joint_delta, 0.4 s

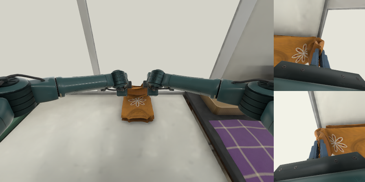R joints 86 20 -96 76 -136 58 162, 682 -73 925, 74 3 -68, -68 1 -74, 7. L joints 89 18 -100 75 -135 58 165, 682 69 923, 74 -1 -68, 68 1 74, 7. Torso joints 353. Base. Head 0 35. Camera 117 0 1298, 82 0 -57, 0 -100 0

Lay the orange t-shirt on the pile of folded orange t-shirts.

R485518482551473510546498 L481517491548473513537498 T504
